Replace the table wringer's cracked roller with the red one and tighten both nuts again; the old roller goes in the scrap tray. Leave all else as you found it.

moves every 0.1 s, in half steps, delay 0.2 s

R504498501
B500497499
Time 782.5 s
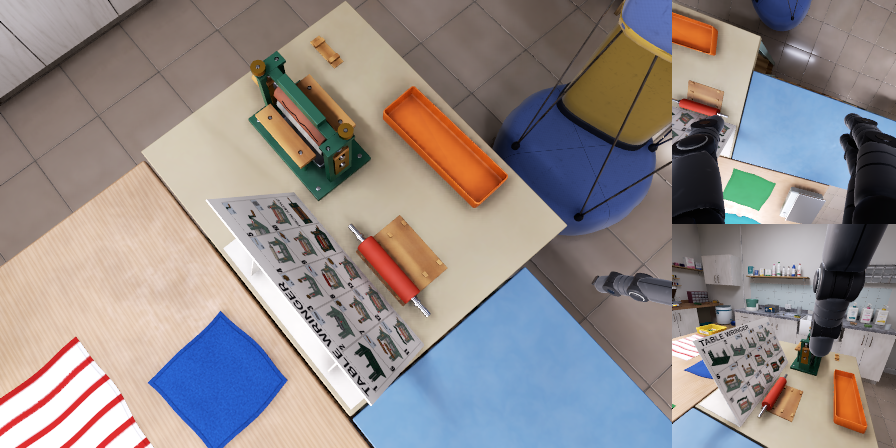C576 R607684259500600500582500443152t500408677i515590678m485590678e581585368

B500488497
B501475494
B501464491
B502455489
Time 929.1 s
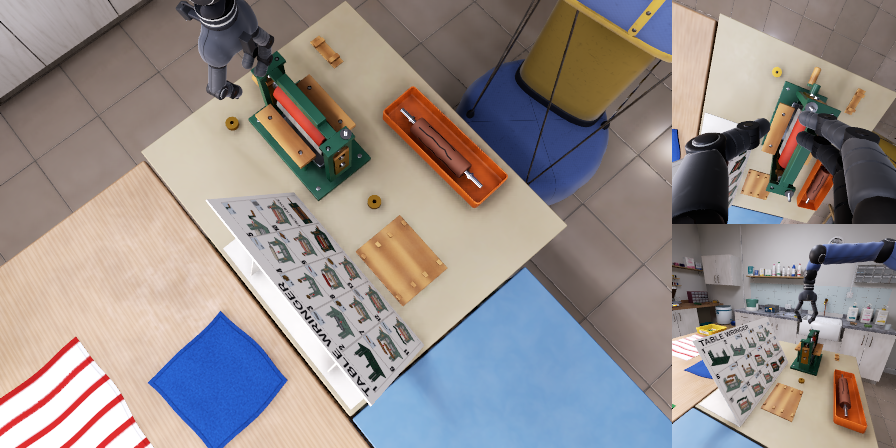C576 R449716371502600500549499587035t500470677i515528678m485528678e487611472

R479634506499442502500e462578490
R497640503499444502500e461584494
R504630501499446502500e462590498
R508614500499448502500e461600503
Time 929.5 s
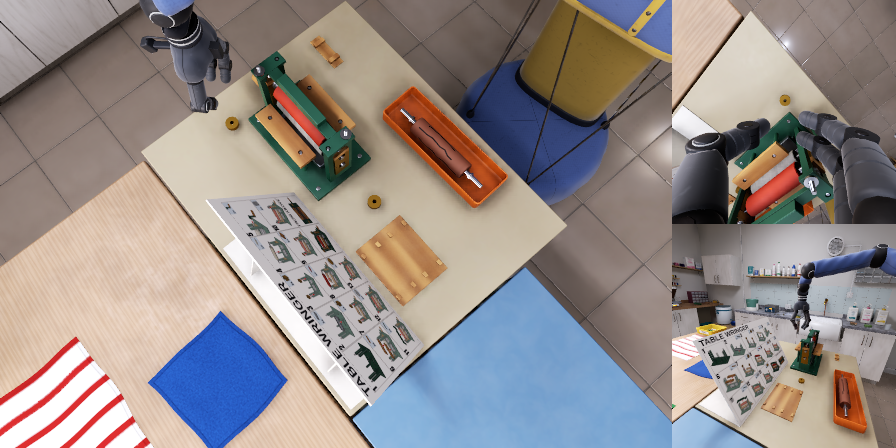C576 R435732374501600500514499599035t500470677i515528678m485528678e483620469

R506586500499462502500e467594507
R504556501498482501500e476576511
R504526501498494501500e487546506
Re494522500
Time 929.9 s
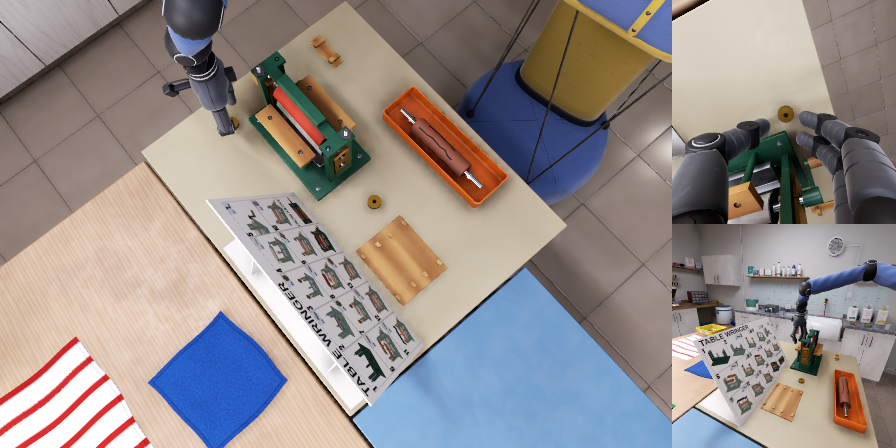C576 R434760374500600501474499596035t500470677i515528678m485528678e475638469

hold
hold
hold
hold
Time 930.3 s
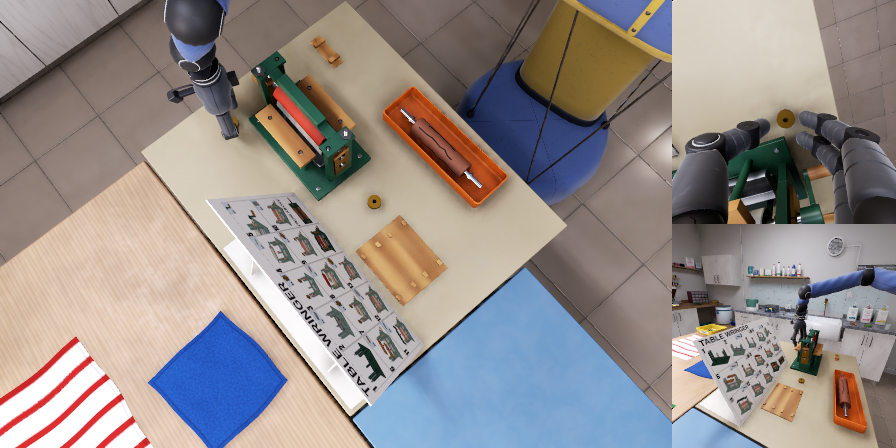C576 R435763374500600500471500596035t500470677i515528678m485528678e474643471

hold
R504498499
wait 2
R501510504
R500524506
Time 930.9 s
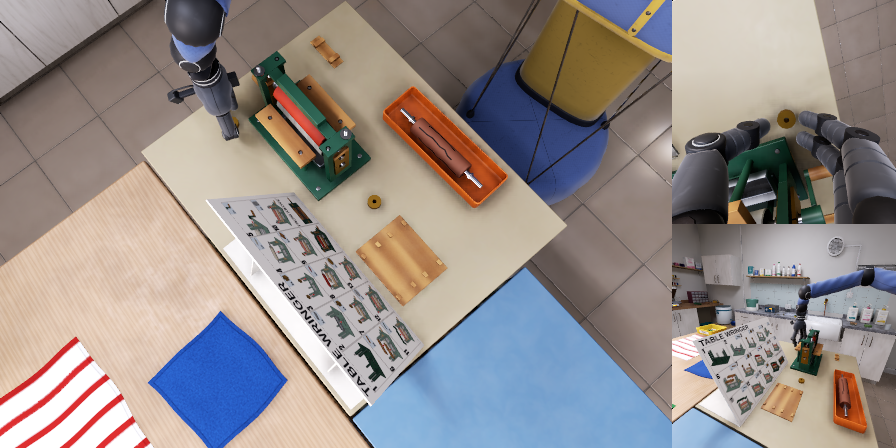C576 R435764374500600500471500596035t500470677i515528678m485528678e474644470

R502534506
R503530503
R502516501
hold
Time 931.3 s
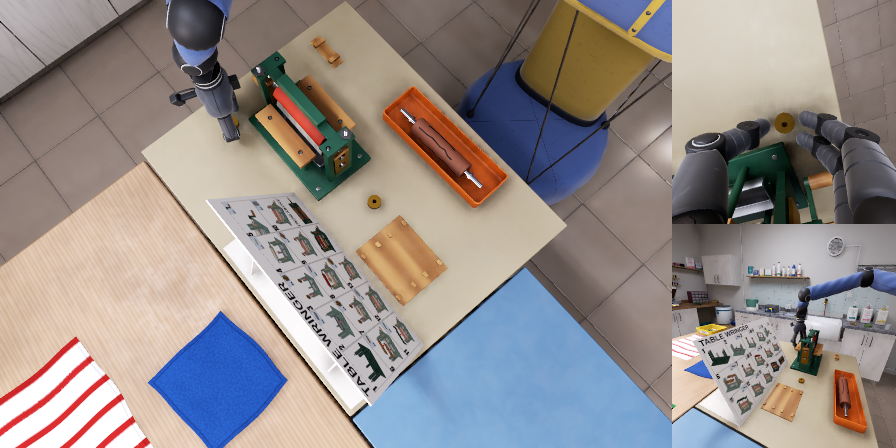C576 R434769374500600500471500596035t500470677i515528678m485528678e473646470

hold
Rt500504500i500496500m500496500
Rt500505500m500495500
Ri500496500m500495500
